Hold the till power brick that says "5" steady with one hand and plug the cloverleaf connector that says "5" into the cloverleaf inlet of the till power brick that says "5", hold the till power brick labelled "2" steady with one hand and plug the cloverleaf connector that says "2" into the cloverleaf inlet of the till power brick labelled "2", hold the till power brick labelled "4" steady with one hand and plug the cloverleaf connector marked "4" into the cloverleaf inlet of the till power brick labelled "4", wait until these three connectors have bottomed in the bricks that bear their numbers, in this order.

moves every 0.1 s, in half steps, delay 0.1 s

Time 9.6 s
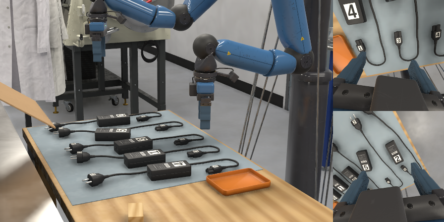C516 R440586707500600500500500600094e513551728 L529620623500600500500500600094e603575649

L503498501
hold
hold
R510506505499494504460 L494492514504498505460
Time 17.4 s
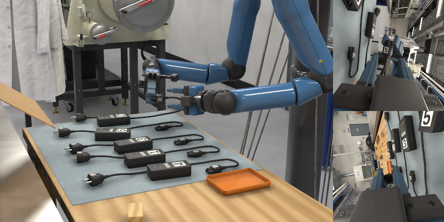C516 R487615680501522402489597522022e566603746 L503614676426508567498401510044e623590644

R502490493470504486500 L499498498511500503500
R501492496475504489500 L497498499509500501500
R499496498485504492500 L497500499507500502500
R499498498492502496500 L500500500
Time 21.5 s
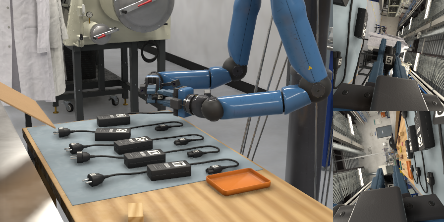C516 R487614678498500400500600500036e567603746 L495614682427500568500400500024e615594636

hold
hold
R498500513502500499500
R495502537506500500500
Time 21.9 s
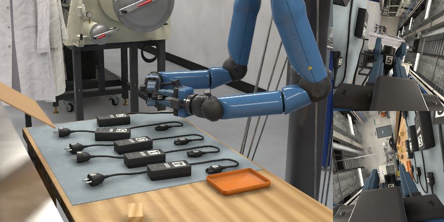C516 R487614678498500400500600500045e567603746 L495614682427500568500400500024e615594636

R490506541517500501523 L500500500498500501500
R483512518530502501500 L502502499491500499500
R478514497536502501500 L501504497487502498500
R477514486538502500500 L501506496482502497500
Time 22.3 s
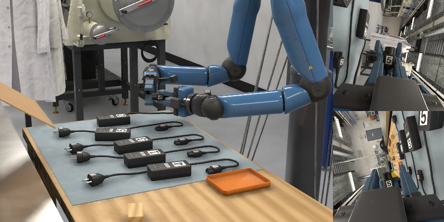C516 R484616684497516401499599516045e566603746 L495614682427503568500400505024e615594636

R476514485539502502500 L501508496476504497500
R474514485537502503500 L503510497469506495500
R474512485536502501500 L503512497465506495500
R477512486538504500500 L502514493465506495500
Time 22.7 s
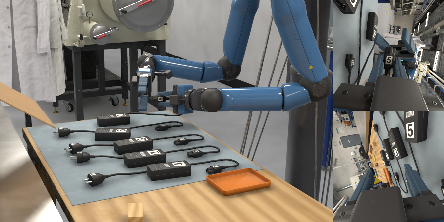C516 R479619681496543410498590544068e561602745 L495616681430519569498403525024e616594637

R477514486539504502500 L501512491465504495500
R477512486539502502500 L504512492463504495500
R477512486539502502500 L504512492463506495500
R475512487539502502500 L503514491465506495500
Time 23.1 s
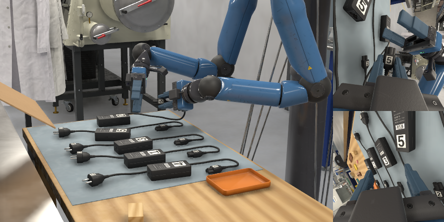C516 R473622677493570429499571571068e552599740 L496619679434543562495415553024e614595635

R475510489538502500500 L503514491464506493500
R476508491536502501500 L503512491462506493500
R476510491537502503500 L503510491463506495500
R475510489539502502500 L503510491465506495500
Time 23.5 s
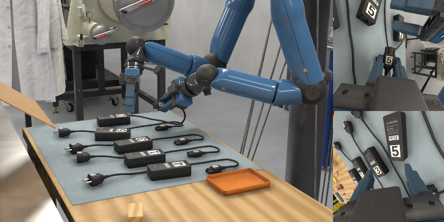C516 R468624676491585449499551586068e545597735 L496622678438559552495431572024e611596633

R477508488539502502500 L503510491465506495500
R476506491539502502500 L503510489463506495500
R476506491537502503500 L503510489463504495500
R476506491536504501500 L503510489465504495500
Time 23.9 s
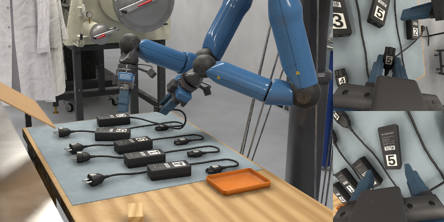C516 R462626673489596476500524597068e537591726 L497624675443574536496454589024e606598630

R481506493530502501500 L505510488464506493500
R488502495520500502500 L503508489462506493500
R492500496513502502500 L503508491465506495500
R495500497511502501500 L503506491469504495500
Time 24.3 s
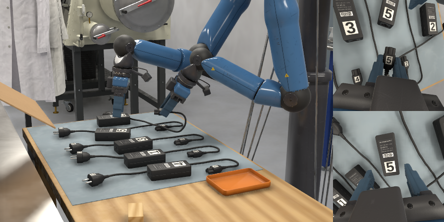C516 R459627672488599496501505600068e532586718 L497627673447583516498480598024e598600628

R497500499506500500500 L502504493476504497500
L503502495484502497500
L503502495489502497500
L501502496491502499500
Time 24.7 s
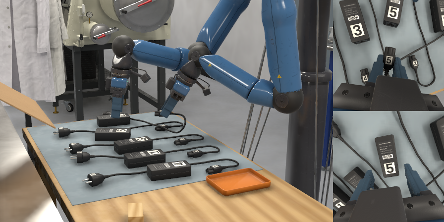C516 R458627671488599500501501600068e530584716 L498628671450586503501497600024e592601629

L501500497494502500500
hold
hold
L500500500
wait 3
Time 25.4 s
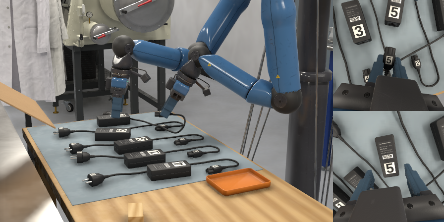C516 R458627671488599499501501600068e530584716 L498628671450586501502500600024e592601629

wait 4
R481512500 L475508500
R458526501 L448518500
R442538502 L431528501
R435546502 L429538502
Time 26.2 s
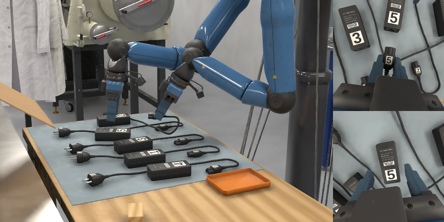C516 R452631671488599500501501600068e527582715 L491630671450586501502500600024e588602632

R452550501 L448546500
R477550501501500502500 L471550501
R494544502 L487548500
R502536499 L496542499500500500500
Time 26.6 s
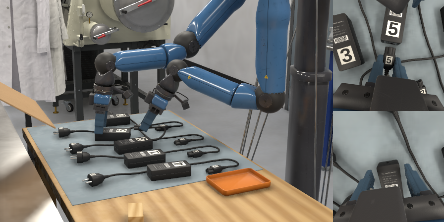C516 R443643672488599500501500600068e519574712 L480641671450587501501500600024e581603637

R502520499 L498524501
R500508500
R498502501
R498500501500500500460 L500502500
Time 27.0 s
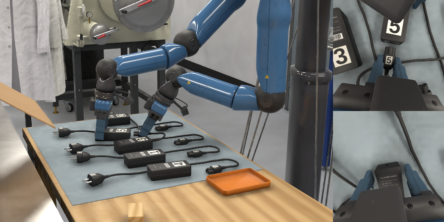C516 R444647672487599500501500600068e518573712 L480645671450587501501500600024e581603637

R500498500500500500460
R500498500500500500460
hold
R500500500500500500460
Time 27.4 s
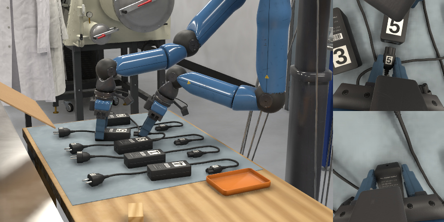C516 R443647672487599500501500600050e518573712 L480645671450587501501500600024e581603637

R500500500500500500490
R500500500500500500490
R500500500500500500490
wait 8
R498502501
hold
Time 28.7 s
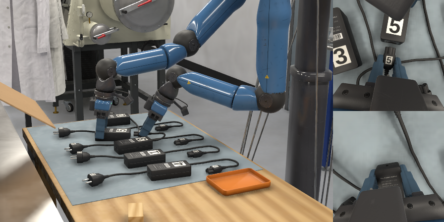C516 R443647672487599500501500600049e518573712 L480645671450587501501500600024e581603637

hold
L490506501498500501500
L481510500497500499500
L481508500
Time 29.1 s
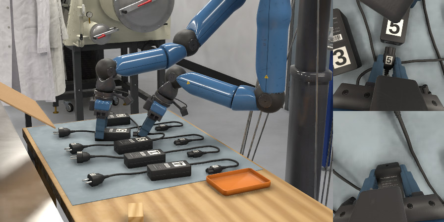C516 R443647672487599500501500600049e518572712 L479646671450587500501501600024e580603637

L485506500
R500502500 L487502500
R502502499499500498500 L487502500
L489502499
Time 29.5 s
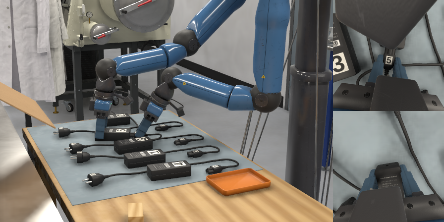C516 R443647672487599500501500600049e518572712 L476647671451587500502501600024e577603639

L494502500499500503500
L494502500
hold
hold
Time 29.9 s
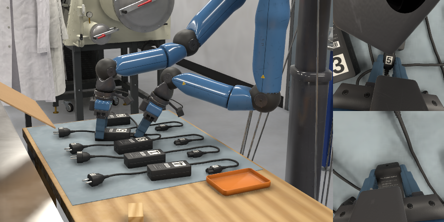C516 R443647672487599500501500600049e518572712 L476647671451587500502501600024e577603639

R504502499 L487500500
R506502500499500496500 L483500499
R508504499500500494500 L479500500499500504500
R513504500 L481500500
R516504499499500492500 L481500500502500506500
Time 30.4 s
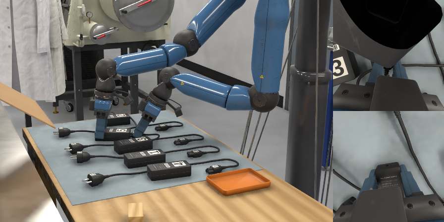C516 R443647672488599500501500600049e518573712 L474647671451587500502501600024e576603639

R516504499 L477500501
R516506499 L475500502500498506500
L475500500
L479500500
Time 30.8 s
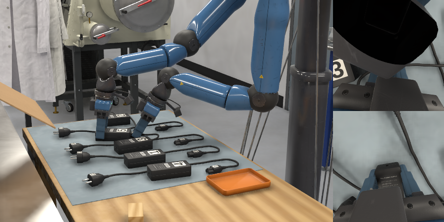C516 R444647672488599500502500600049e518573712 L473647671450587500502501600024e575603639

R512504498
R508504499500500494500 L485500500499500504500
R504502499501500496500 L489500499501500502500
R500502500500500500500 L496502499
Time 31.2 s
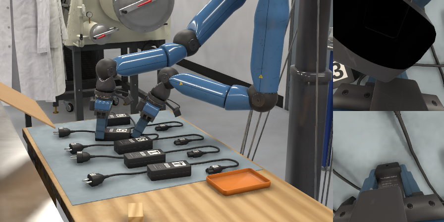C516 R444647672488599500502500600049e518572712 L473647671451587500502501600024e575603640

R496500499 L500502500500500500500
R496500499501500502500
hold
hold
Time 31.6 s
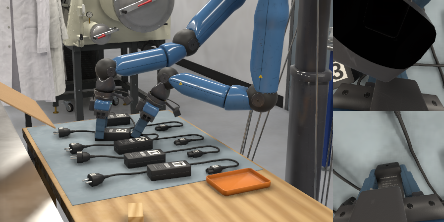C516 R443647672487599500501500600049e518572712 L473647671451587500502501600024e575603640

R498502501 L500502500
R498502501500500500516 L498502501500500500514
L498502501500500500513
R500502500
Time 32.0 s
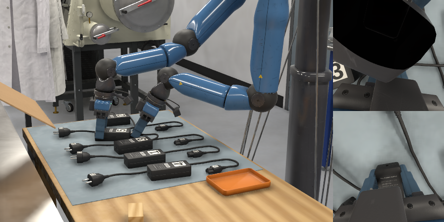C516 R443647672488599500501500600049e518572712 L473647671451587500502501600025e575603640

hold
hold
hold
R498494501
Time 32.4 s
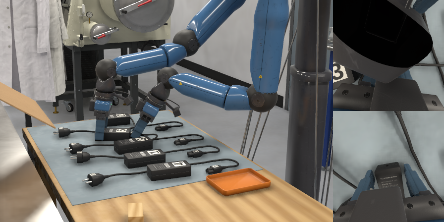C516 R443647672487599500501500600065e518572712 L473647671451587500502501600037e575603640

R502470506
R504446513498500501475
R516440531499498503500
R530444547499494504500
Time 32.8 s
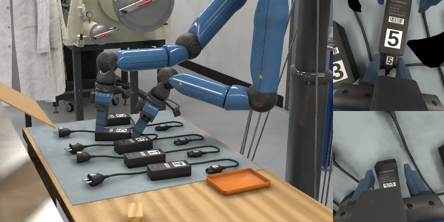C516 R445637675486599500501501600065e522578715 L473647671451587500502501600037e575603640

R544466564499490509500
R554488577499488511500
R562500581499486511500
R565502578498484513500
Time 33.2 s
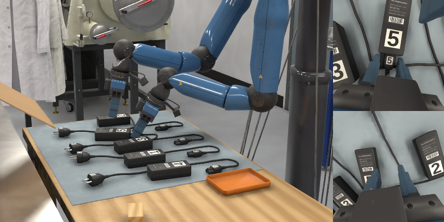C516 R455632688480598497493502600040e534589724 L473647671451587500502501600037e575603640

R573502569497482516500
R581502556497482516500 L500500500
R590502532497480518500 L505482496
R595502507498478520500 L508456493498500501531
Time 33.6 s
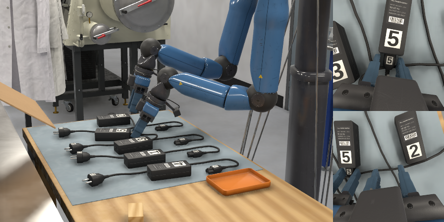C516 R471632702469595491480503598040e556600737 L473646671451587500502501600037e575603640

R596500486496478520500 L505436503499496496500
R595500474496478520500 L496430520503490489500
R578500475497482516500 L475448546503484484500
R555502482497486511500 L457474568503480478500
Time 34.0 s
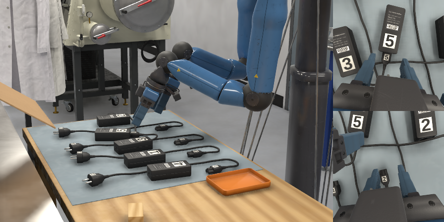C516 R492632699457588482463501593040e580603749 L473633673455589499497500600063e571603641

R529502491498492507500 L451488583503480476500
L454490586503482478500
L459488587505482482500
L464490585505482482500
